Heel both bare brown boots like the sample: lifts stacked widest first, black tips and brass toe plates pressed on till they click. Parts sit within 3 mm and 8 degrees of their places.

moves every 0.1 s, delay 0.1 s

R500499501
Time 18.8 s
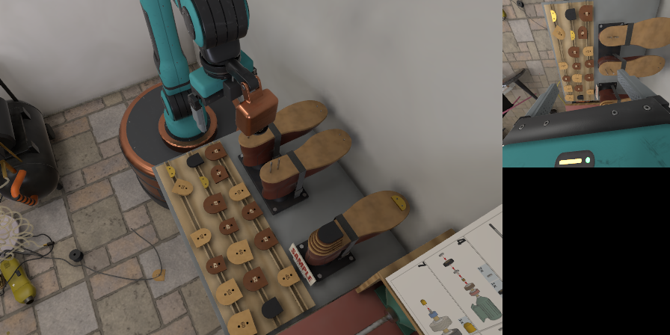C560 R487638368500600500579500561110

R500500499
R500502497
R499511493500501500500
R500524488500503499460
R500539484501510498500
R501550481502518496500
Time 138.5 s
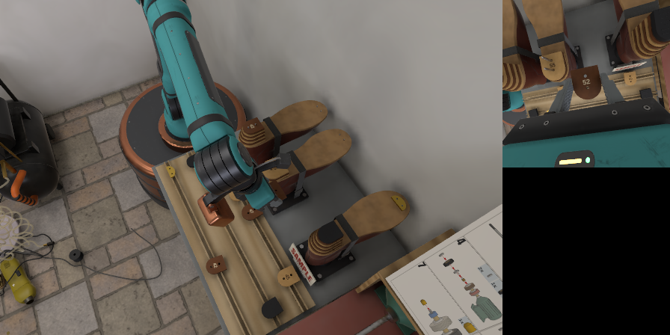C560 R513678345541589521547500412052

R506492550
R504500536
R502505522
R500506509
hold
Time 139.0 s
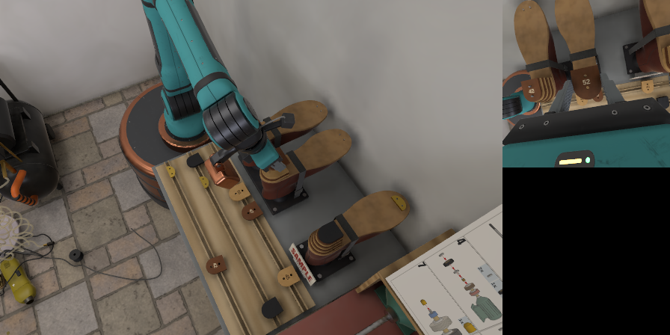C560 R515675364541589521547500412052

R500500502
hold
hold
R500500501499500500490
R500502501
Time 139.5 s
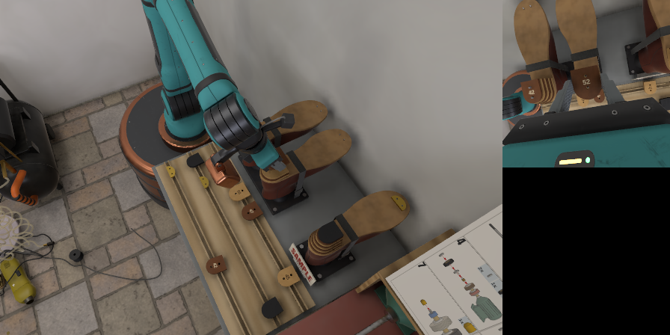C560 R515676365541589522547500412052

R500503501
R500504501
R500505501
R500507501
R500510501
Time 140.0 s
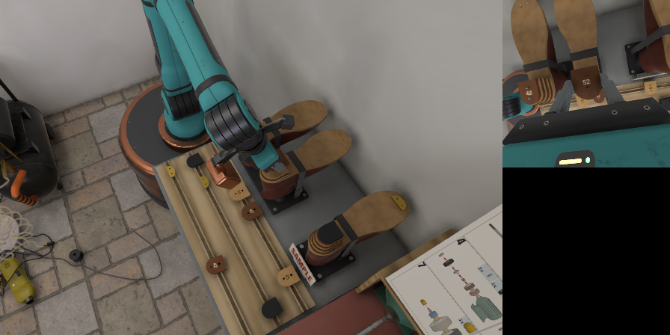C560 R515678365541589521547499412051

R500513501
R500515501
R500514501
R500511501
R500507501500500500510
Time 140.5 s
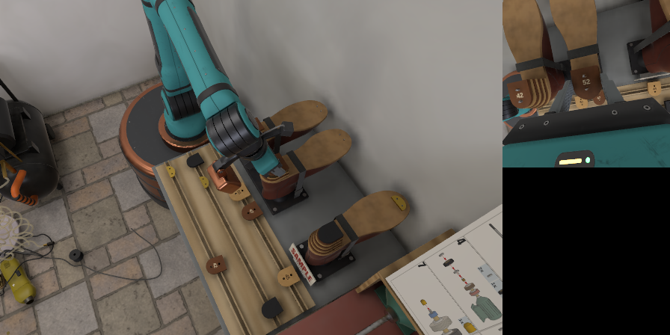C560 R515684365541589521547499412051

R500503501500500500509
hold
hold
hold
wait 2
R496494499
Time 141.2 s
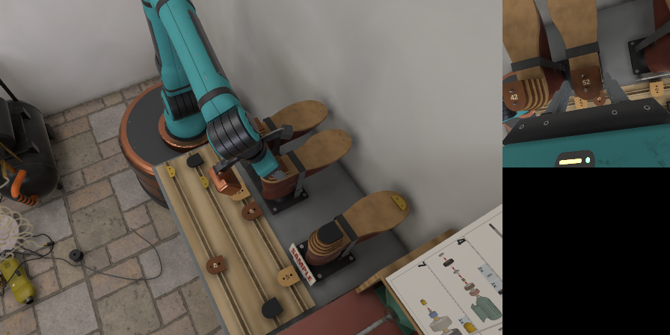C560 R516686365541589521547499412060

R490490497
R477487493
R465491491
R458505492500499500500
R458522496
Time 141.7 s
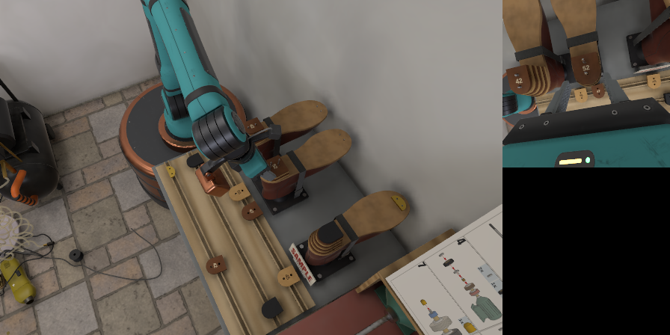C560 R507683362541589521547499412060

R464540502
R471552507500499501500
R479560511500498501500
R484562513
R488560513
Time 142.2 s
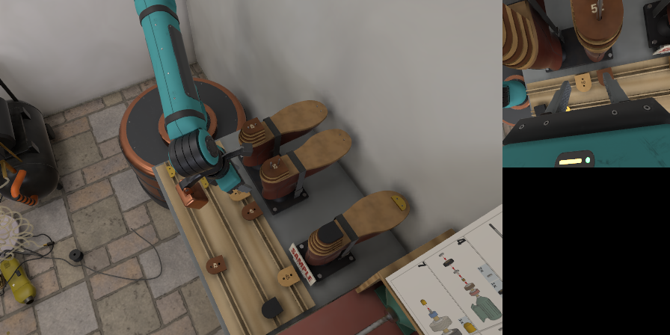C560 R494703364540589522549500413060

R491553512500499501500
R495541509
R497527506
R499514503
hold
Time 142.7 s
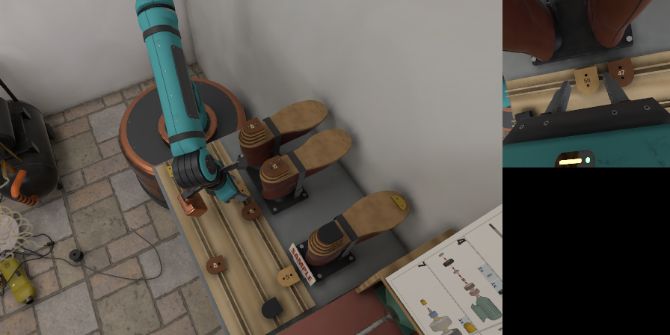C560 R491722367540589523550500413060

hold
hold
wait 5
R501505502500501500500
R502510502
R502513502
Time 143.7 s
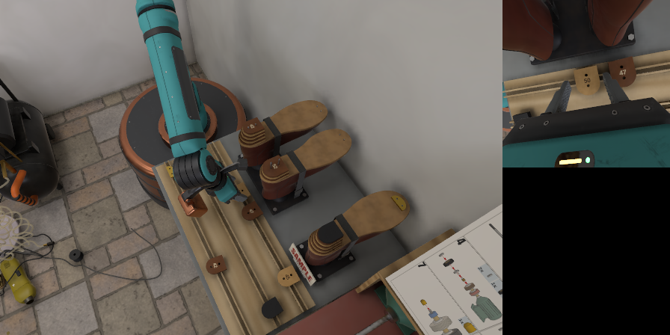C560 R491724367539589523550500413060

R502511502
R501507502499500500500
hold
hold
R499499501500500500477
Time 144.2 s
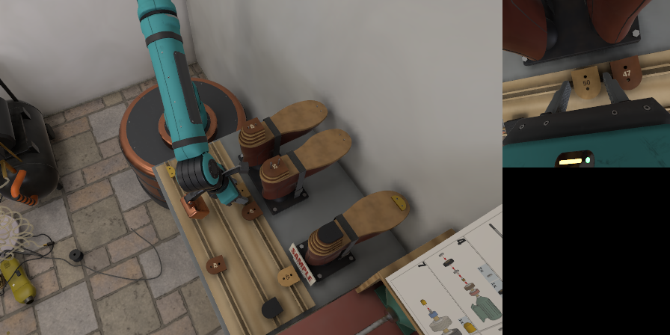C560 R491728368539589522549500413060

hold
hold
hold
hold
hold
R500492500500500500508
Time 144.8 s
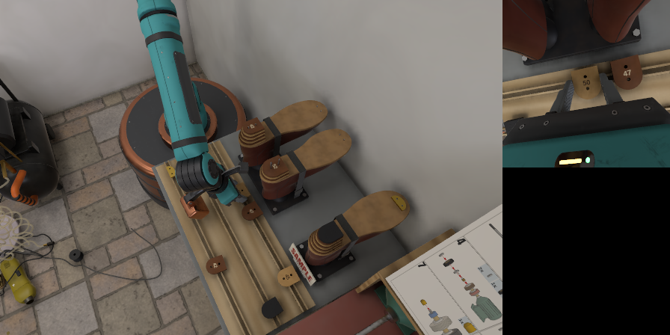C560 R491728368539589522549500413049

R500484500
R499470498
R498457496
R498445493
R498438492500501500500
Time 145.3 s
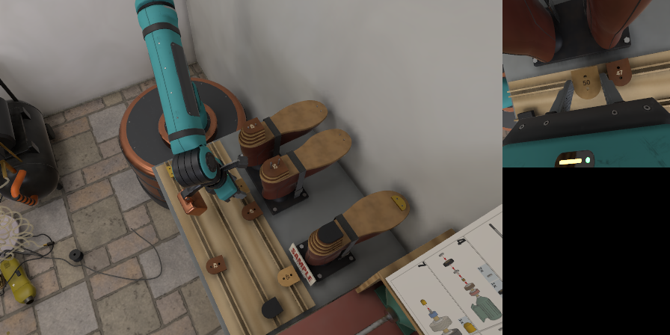C560 R491718367539589522549500413049

R501435492
R504434492
R510435493
R517438495500501500500
R526446499
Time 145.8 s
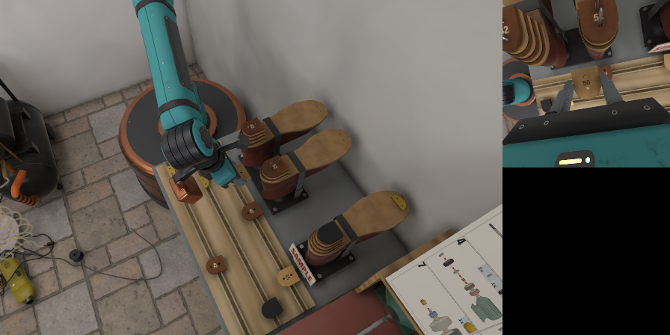C560 R492690363539589522548500412049

R532456502
R533469504
R533480505
R535489507
R537496507500501499500
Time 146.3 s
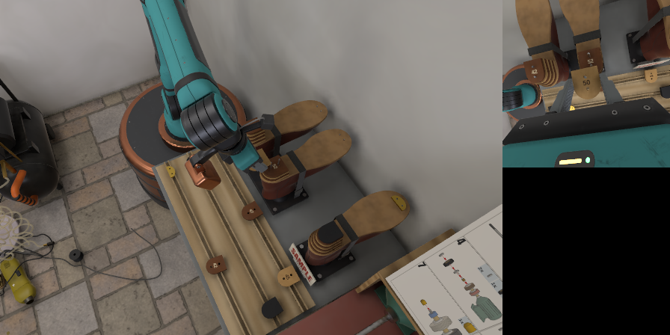C560 R506675363539590521547500412049

R530504507
R519509505
R508507503500500499500
hold
R500500501
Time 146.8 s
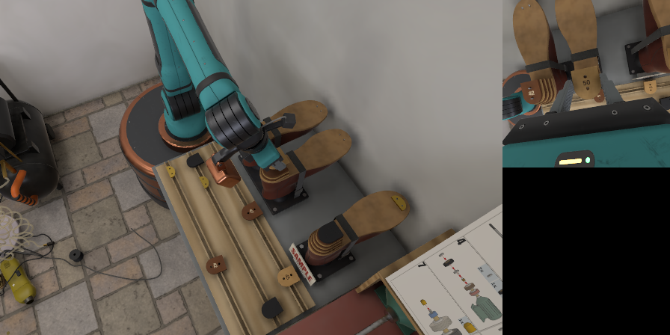C560 R516677365540589521547500412049

hold
hold
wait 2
R500499501500500500490
R501501500
R501503500
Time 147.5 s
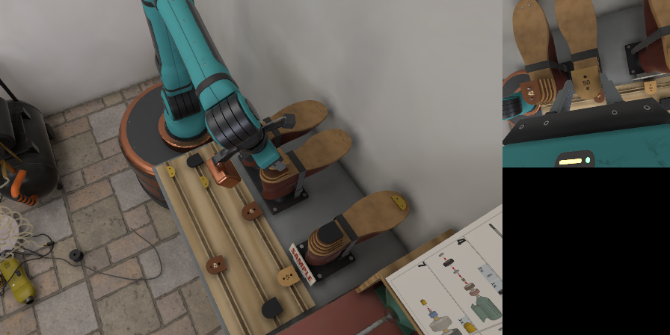C560 R516677365540589521547500412049

R500504501
R499505501
R499506501
R500513501
R500518501
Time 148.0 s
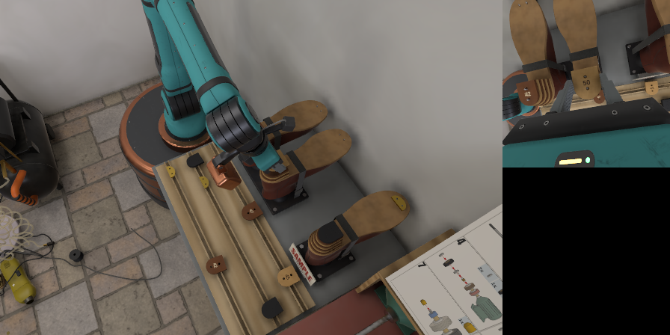C560 R516679365540589521547500412049

R500517501
R500510501500500500510
R500504501500500500509
hold
hold
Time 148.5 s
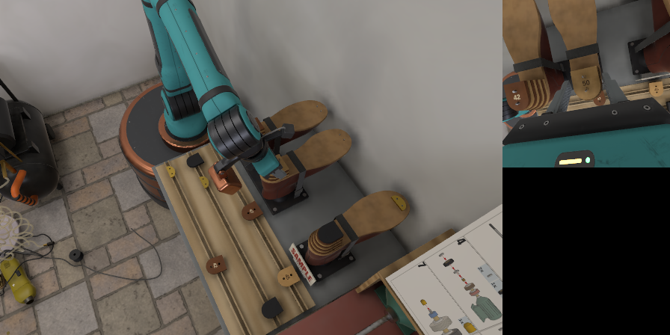C560 R516685365540589522547500412058

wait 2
R496494499
R491489496
R480486490
R471489484499499500500
R466502479
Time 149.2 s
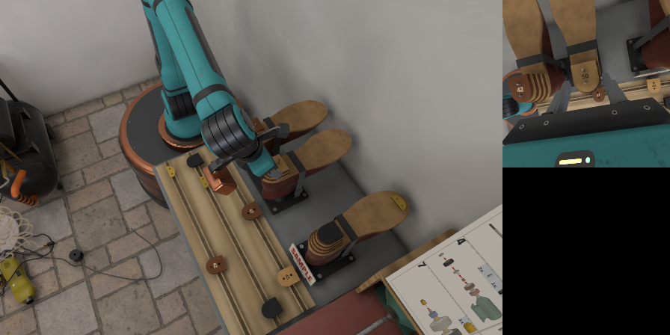C560 R512682363540589521547500412058

R468517477500498501500
R475538480500497501500
R483552484500497501500
R491561490500497500500
R496564493500497500500
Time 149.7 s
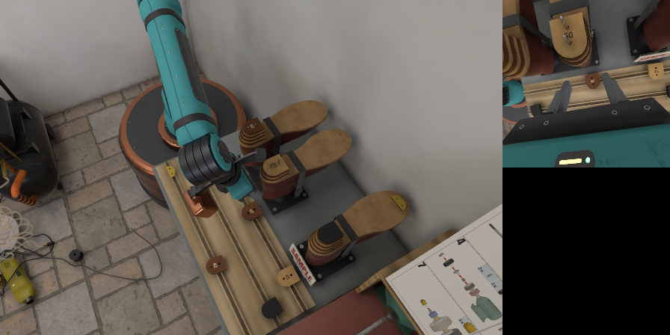C560 R501695354539589523550500414058

R499562496
R501557498
R501543500
R501529501
R501514501
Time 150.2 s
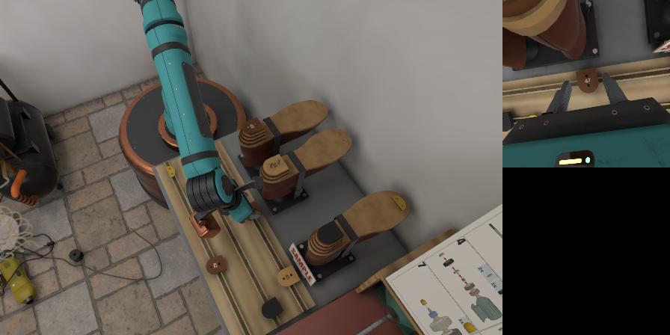C560 R500720352539589524552500415058

hold
hold
hold
R501507502500499500500
R501514503500498500500
R501517503
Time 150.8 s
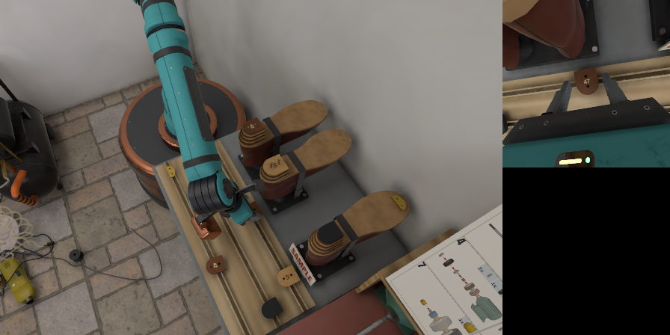C560 R501723352539589524552500415058

R501514502
R500508501
hold
hold
R500498501499500500477
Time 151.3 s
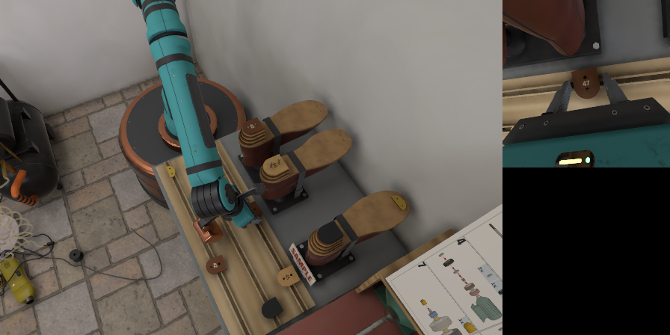C560 R501728352538589525554500416058

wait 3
R500499501
hold
hold
R500493501500500500508
R499486500
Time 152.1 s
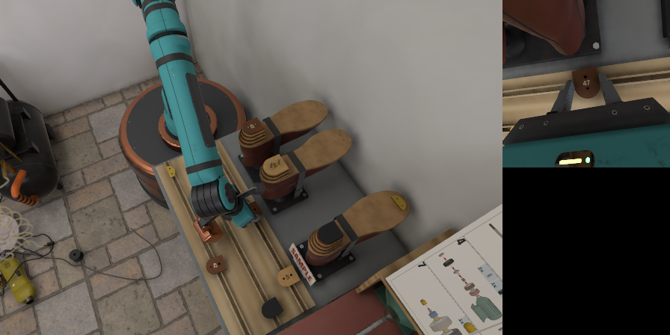C560 R501728352538589524554500416046

R496472499
R494460498
R492448497500501500500
R491440496500502500500
R492437497
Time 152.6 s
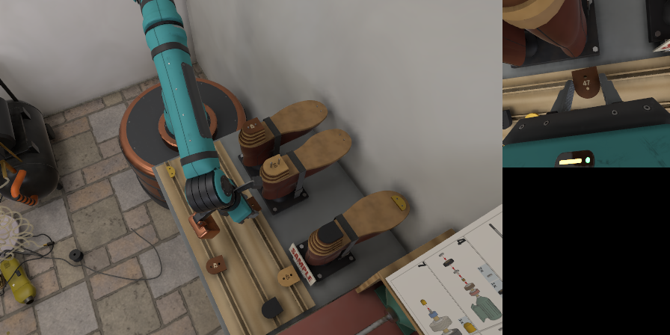C560 R499716351538589524553500415047

R494436499500502500500
R500436503500502500500
R507438509500503500500
R517444516
R525452521500502500500
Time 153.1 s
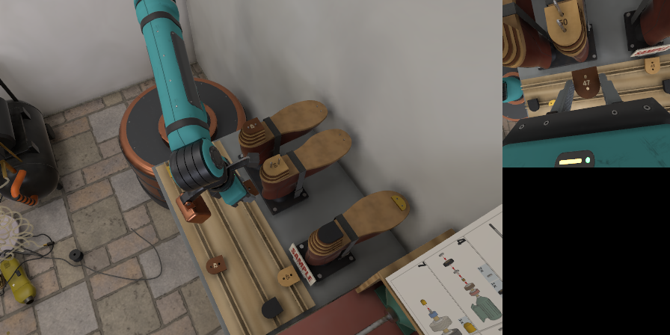C560 R498689351539589522550500414047

R529464524500502500500
R530476524
R531487525
R531496524
R524504519
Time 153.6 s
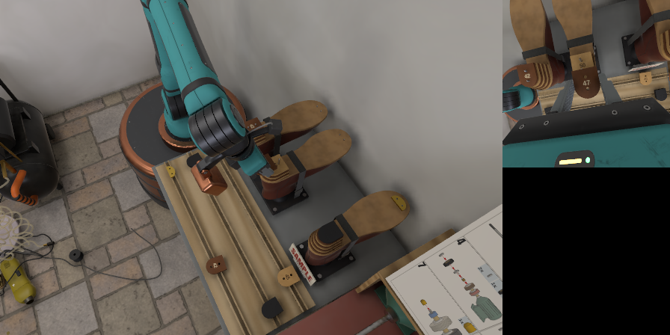C560 R509674361539590521548500412047

R514508512
R505507505
hold
R500500501
hold
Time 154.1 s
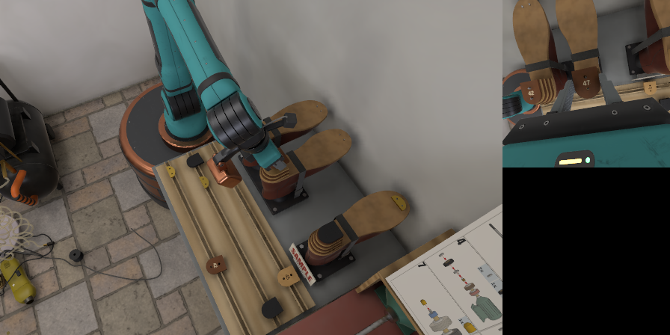C560 R516677365539589521548500412047

hold
R500500501499501499490
R500501501
R500502501
R500503501500501500500
R500505501
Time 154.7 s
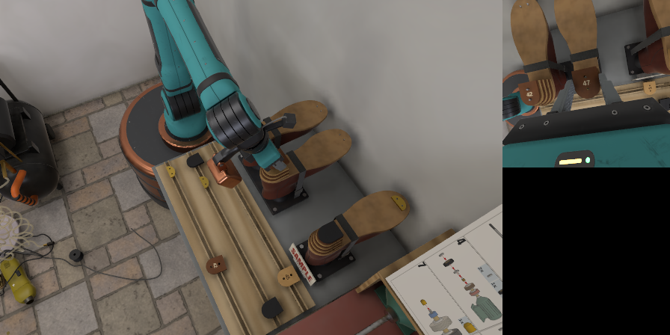C560 R516678365540589520547499412046

R499507501
R499510501
R500513501
R500511501
R500507501500500500510
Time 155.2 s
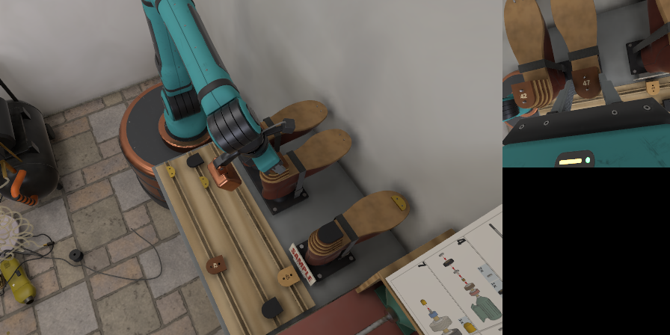C560 R516682365540589520547499412046

R500503501500500500509
hold
hold
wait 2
R497494498
R495488493
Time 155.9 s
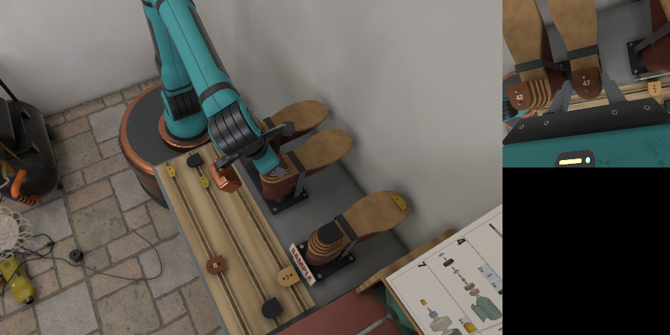C560 R516684365540589520547499412055

R492481481
R491480467
R493490453
R497505445500501500500
R501521443
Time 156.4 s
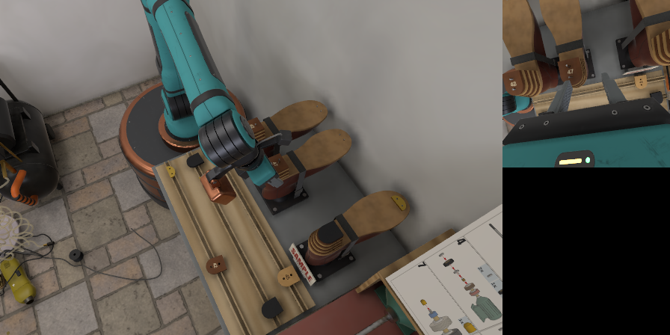C560 R513678353540589520547499412055

R503532444
R505539448500501500500
R507542451
R509545454500502500500
R513546456
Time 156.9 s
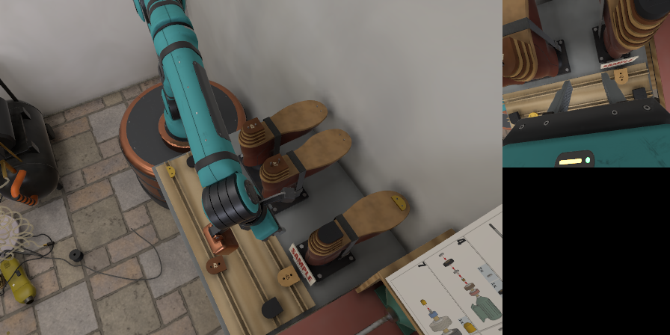C560 R515693329540589521546500411055

R516548458500502500500
R518548460
R518546464
R517543470
R512533480
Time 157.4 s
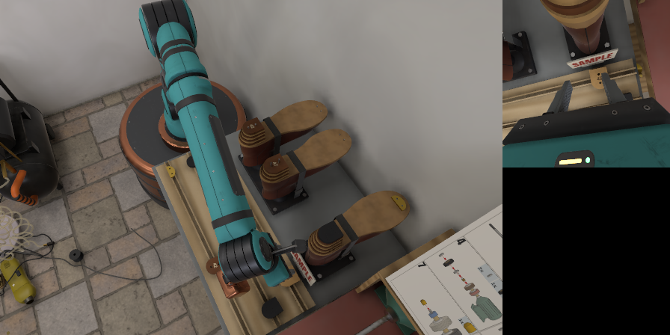C560 R522714311540589520544501410055

R507524489
R503512496
hold
hold
hold
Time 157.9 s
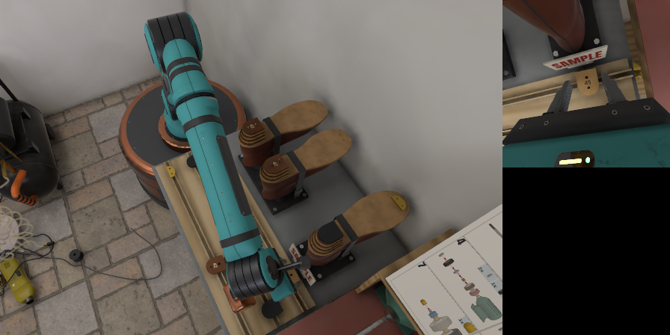C560 R525723306541589520544500410055

R501505500
R501511500500500499500
R501514500
R500512501
hold
hold
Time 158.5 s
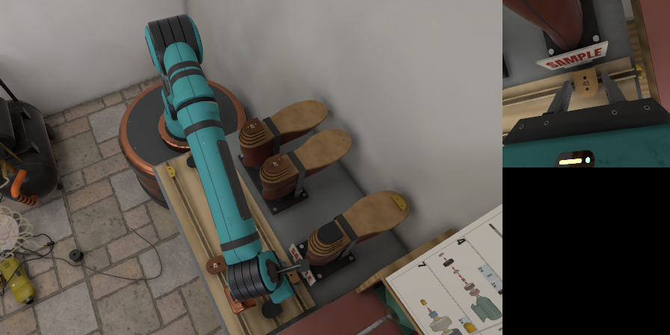C560 R525727306541589520544500410055

R501500501
R501499501499500500477
hold
hold
hold
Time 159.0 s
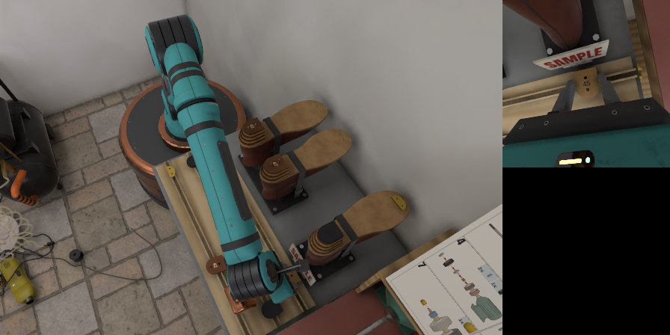C560 R525728306541589520544499410044

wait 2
R499493502500500500508
R497486502
R492474506
R487464511
R482455519
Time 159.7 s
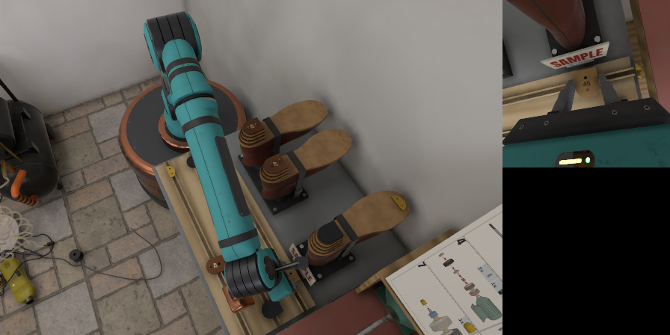C560 R524723307541589520544499410044

R481451527
R483450534
R488451539500499500500
R494452543
R498453544
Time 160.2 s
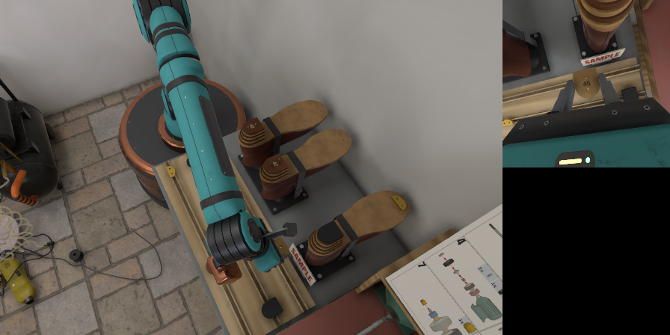C560 R517703319542589519544499410044

R501453544500499500500
R502453544500498500500
R502456547
R501461551
R500469556
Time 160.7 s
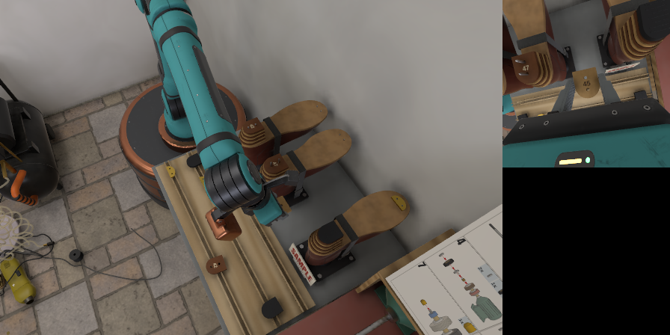C560 R517683339541589520545499411044

R499475558
R499483555
R499490549
R499499536
R499505522
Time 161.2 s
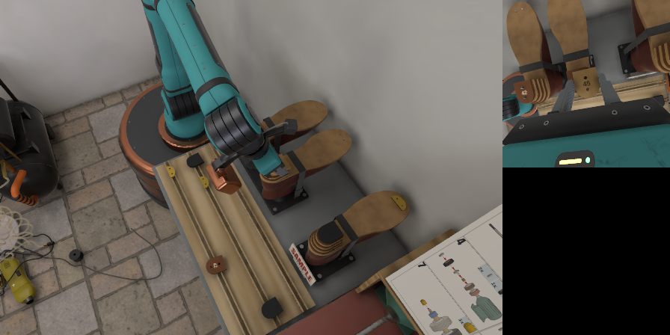C560 R516675362541589520545499411044

R499506510500499500500
R500503504
hold
hold
R499499501500500500490
R499501501501500500500
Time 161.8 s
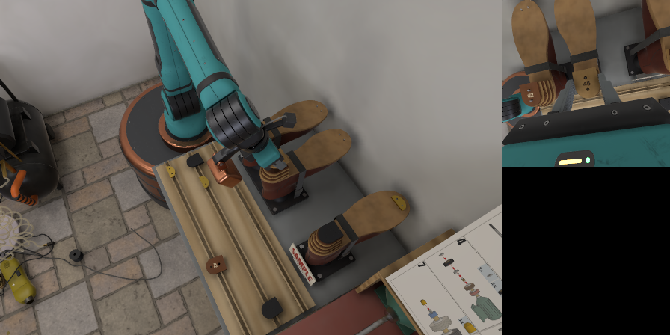C560 R516677365541589520546499411044

R499503501
R500504501
R500505501
R500506501
R499507501
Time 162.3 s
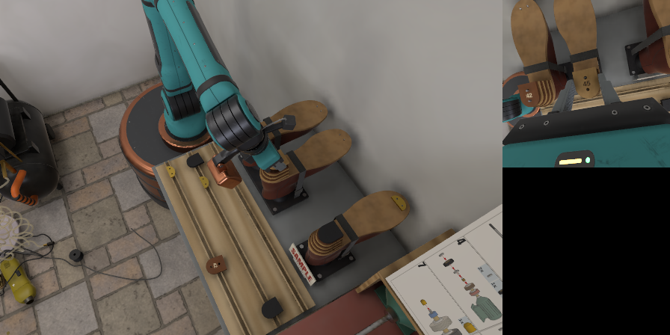C560 R516678365541589521546500411044

R499507501
R500506501
R500504501499500500510
R500502501499500500509
hold
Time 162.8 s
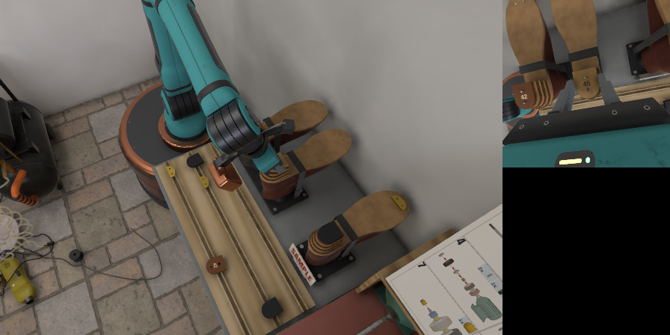C560 R516682365541589521546500411052

hold
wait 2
R497494499
R492490495
R482486484
R473489472500501500500
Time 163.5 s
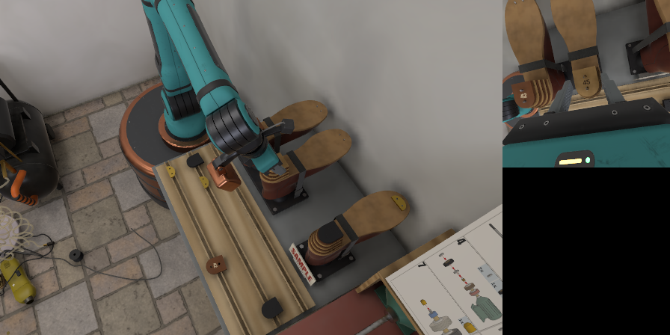C560 R515681365541589521546499411053

R467500461
R465515456501502500500
R466528456501503501500
R467536458500504501500
R469540459
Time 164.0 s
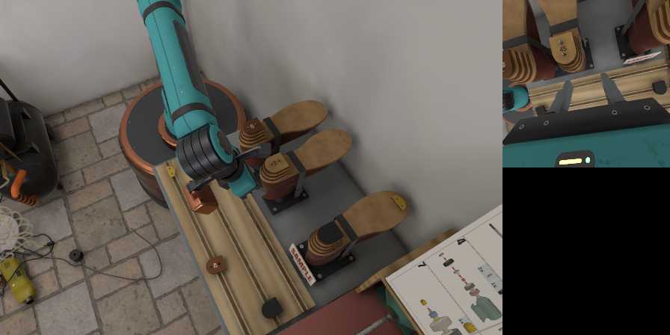C560 R502683349541589521544500410053

R469542460499503500500
R470543460500503500500
R470543460500504501500
R471544460500504501500
R472543462
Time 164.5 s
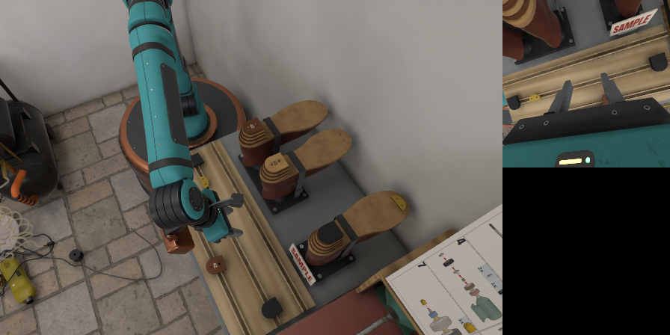C560 R489702330542589519540500408053

R474542465499502501500
R477539470
R484531479
R490522488500501500500
R496511496
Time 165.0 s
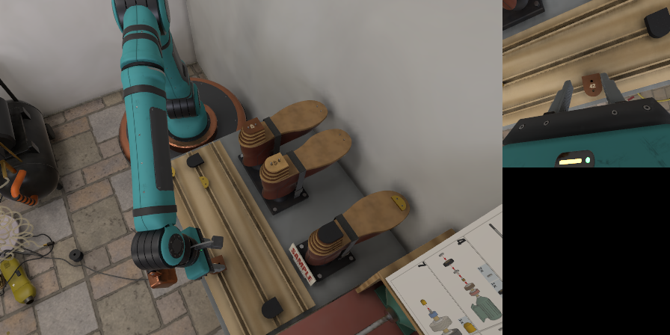C560 R478720315542589518537501407053

hold
hold
hold
hold
R501505500499500500500
R501511499
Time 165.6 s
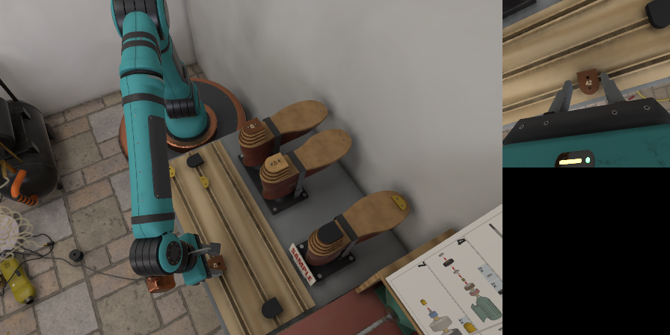C560 R477723314542589517537501407053

R501514499
R501512500
hold
R500502502
hold
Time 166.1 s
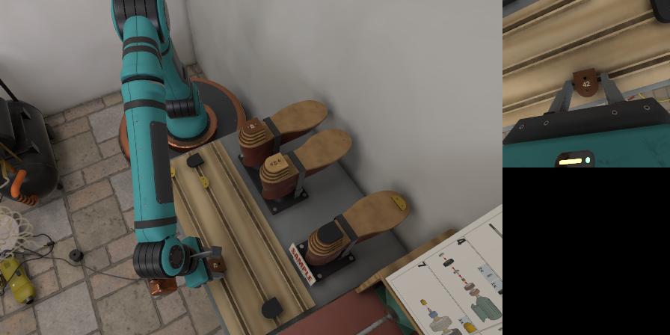C560 R477728313542589517537500407053

R500499501500500500477
hold
hold
hold
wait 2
R501493502499500500508
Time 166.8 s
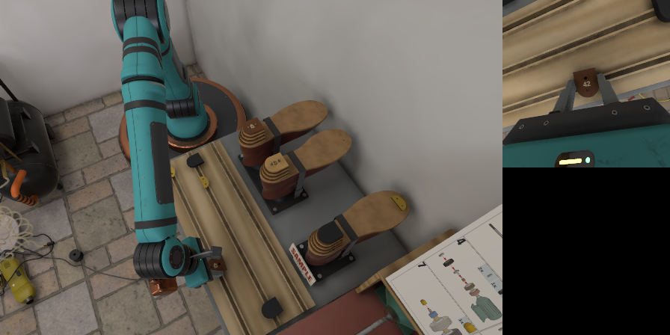C560 R477728313542589517537500407041

R502486504
R506473510
R511463516500499500500
R517455523
R521451528500498500500
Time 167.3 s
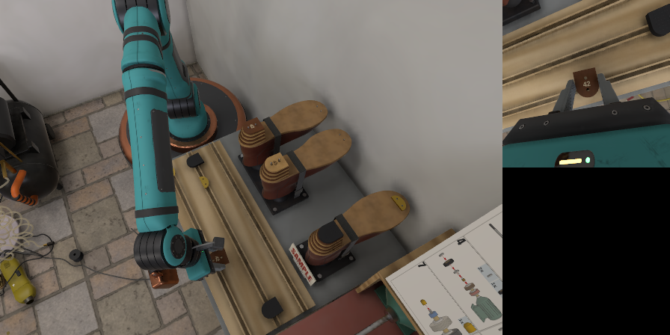C560 R480719317542589516537499407042

R524450533500498500500
R526450535500497500500
R527452536501497500500
R528452537501496500500
R527453537500496500500
